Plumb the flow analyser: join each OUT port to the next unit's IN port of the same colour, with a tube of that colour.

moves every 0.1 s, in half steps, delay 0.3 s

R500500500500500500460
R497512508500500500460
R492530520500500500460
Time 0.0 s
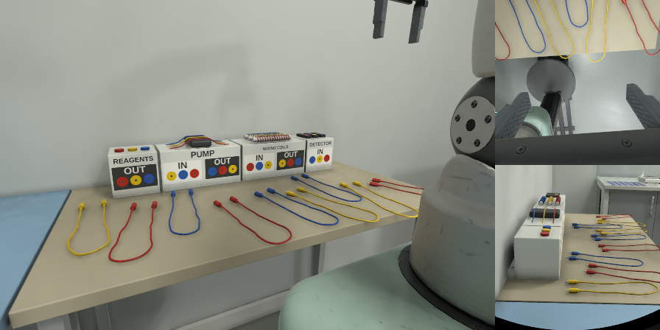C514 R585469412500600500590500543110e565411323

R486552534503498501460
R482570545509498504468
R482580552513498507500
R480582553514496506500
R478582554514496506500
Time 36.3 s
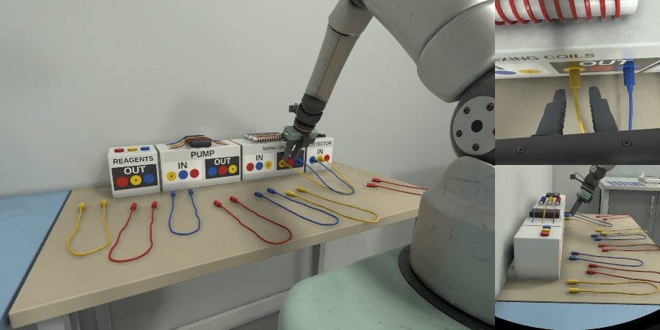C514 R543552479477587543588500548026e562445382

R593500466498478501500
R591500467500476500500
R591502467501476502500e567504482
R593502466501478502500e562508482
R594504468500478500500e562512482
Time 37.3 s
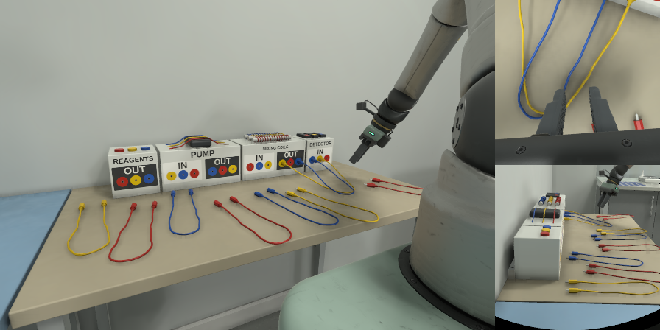C514 R592551461461587530561500579026e599445373

R556514478500486500500
R534510487500492500500
hold
hold
hold
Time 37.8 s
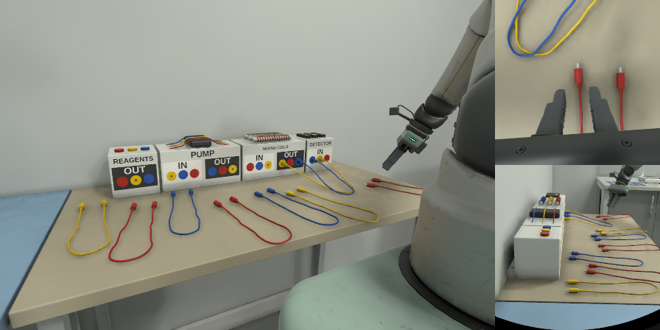C514 R613554453456587523546500589026e613453369

hold
R488524506
R473548514
R467562519498502501500
R469560518
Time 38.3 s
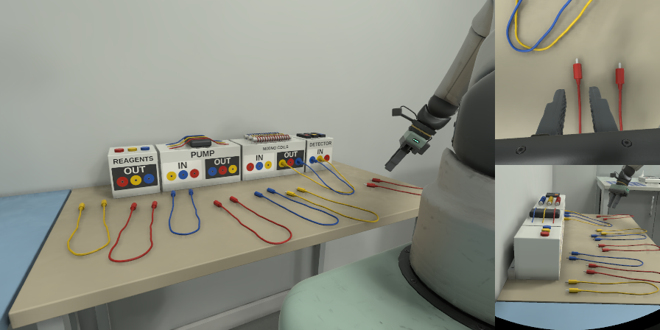C514 R612556454456587523547500589026e613454370

R477546512
R486526507
R495510503
hold
hold
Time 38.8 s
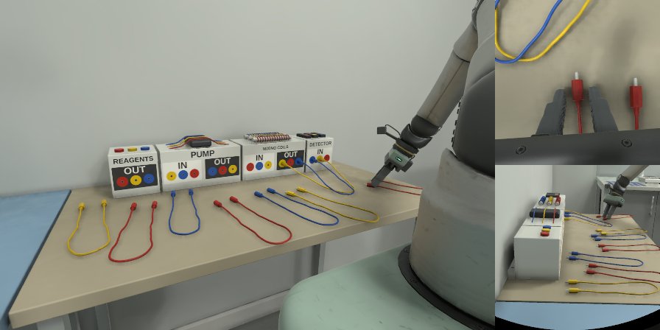C514 R605570457456587523547501588026e612462376

R500500500502500499474
hold
hold
hold
R498496501498502501500
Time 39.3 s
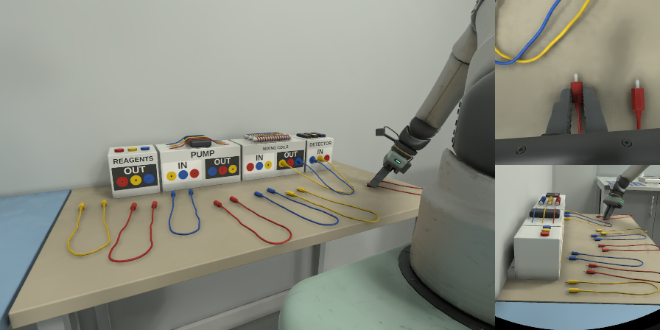C514 R605570458456587524547500588012e613462376

R495476503500504500500
R488452504500508500500
R471436508500516500500
R450432517500522500500
R433444523500526500500
R423460526500526500500
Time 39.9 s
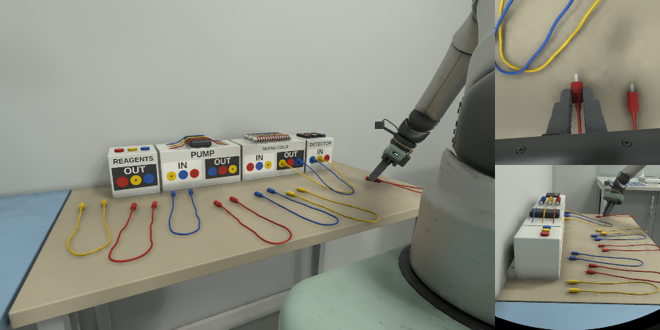C514 R602561459458587527554500584012e609454374

R416476529500526500500
R412486529500524500500
R410496530500524500500
R414500530502526499500
R413506531502526499500
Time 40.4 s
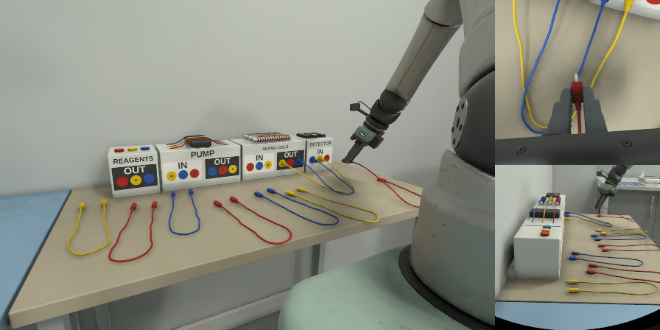C514 R580551466466587536573500569012e593444374

R413510531500524500500
R414520530500524500500
R422528528502524499500
R446532521502518499500
R471530513500510500500
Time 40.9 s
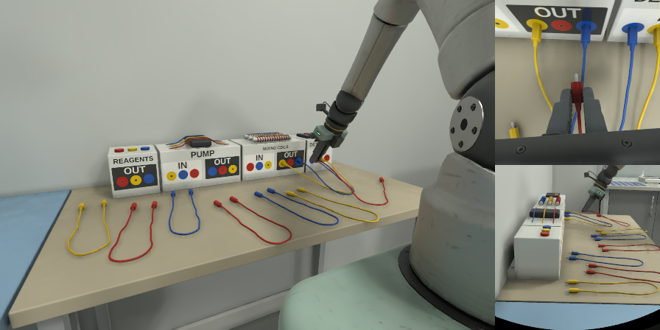C514 R555553474476587544587500549012e572444380

R489520505
hold
hold
hold
R497500524497500499500
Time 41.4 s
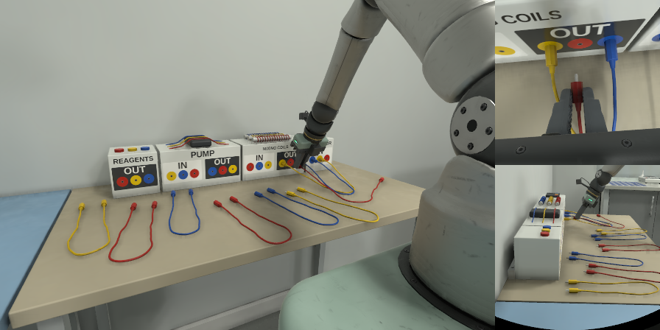C514 R547559478480586546591500541012e564448384

R494498546
R492500542
R493500526500500500500
R492498520
R493498517
R490498516503500501500
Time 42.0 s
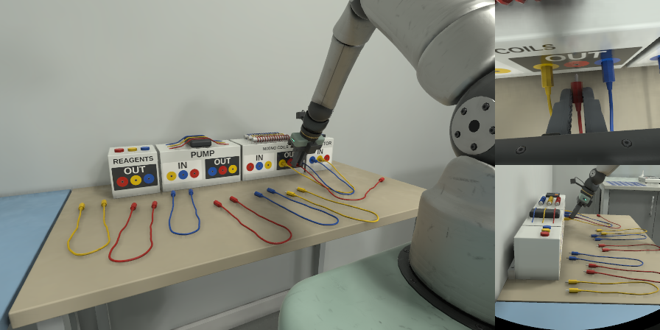C514 R546559485480587545591500541012e559453388

R489496522505500502500
R486496525
R483494529508500503500
R482494531
R482494531
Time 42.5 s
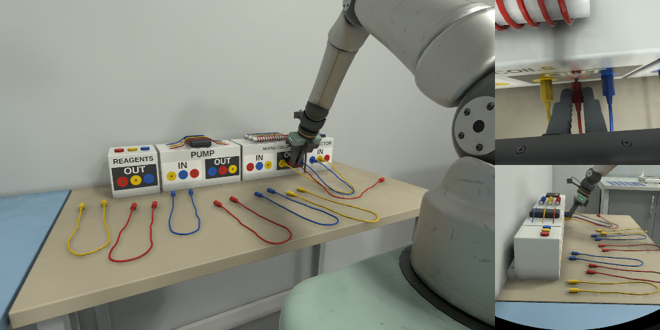C514 R545559488480588544591500541012e558455389

R483492529
hold
R489494519508500503500
R496496509505500502500
R497498504e501496497
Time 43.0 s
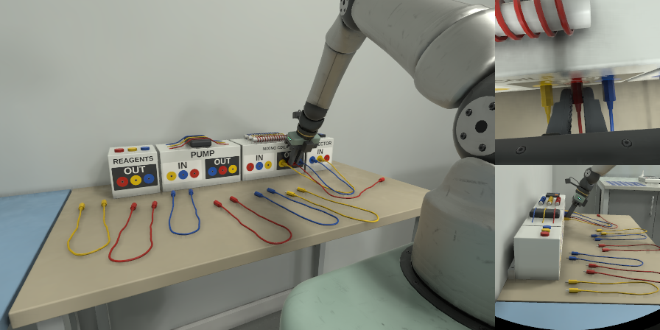C514 R544559489480588543591500541012e557457390

R500498500503500501500
R499498498
hold
hold
R501498497500500500514
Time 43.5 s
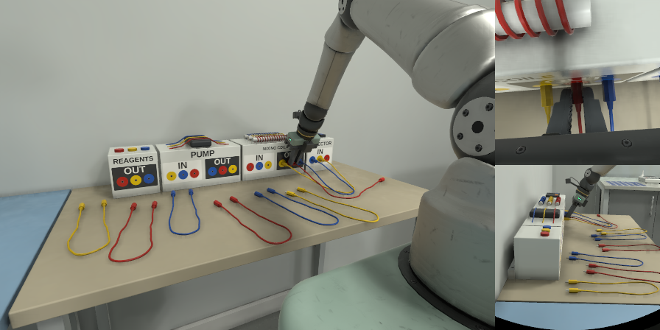C514 R544559489480588544591500541012e556456389

hold
R502500499
hold
R502488495
R507466483
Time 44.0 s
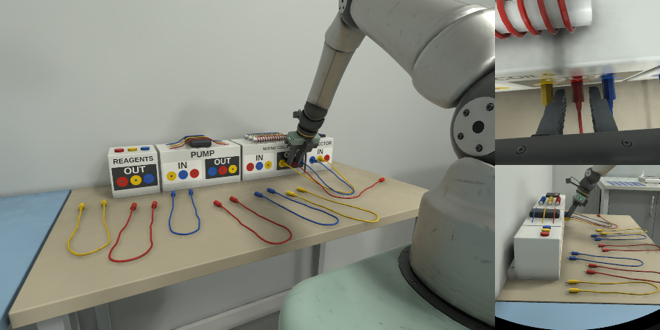C514 R544559489480588544591500541026e556455389

R523458475500508500500
R546466472500524500500
R561478474500534500500
R569486476500538500500
R572494479500538500500
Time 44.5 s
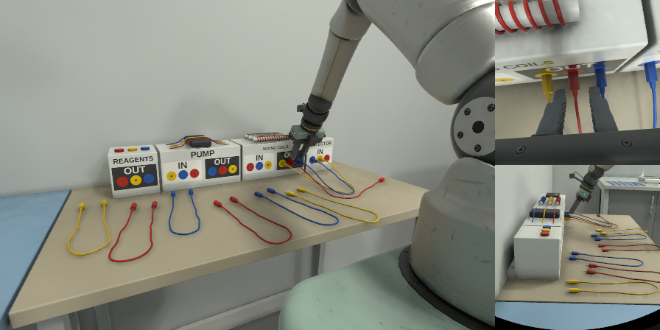C514 R550552484484587546595500533026e557447384

R573498481500536500500
R575500480500536500500
R573502481500538500500
R573502481502538499500
R573502481502536499500
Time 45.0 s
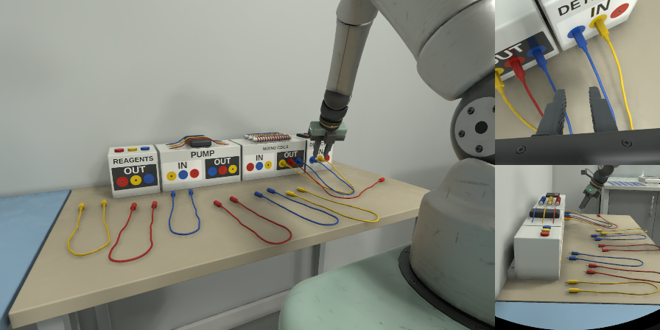C514 R570550478501587549600500497026e555443380

R575502480500536500500
R574504482500538500500
R573506481499538498500
R573506481499536498500
R573508481500536500500
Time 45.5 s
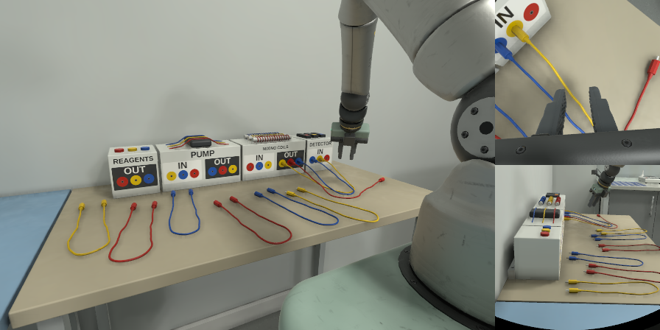C514 R591551473518587546592501462026e551444380

R572512479500536500500
R562514480500532500500
R545512486502524499500
R528508493501516497500
R512504496499506498500
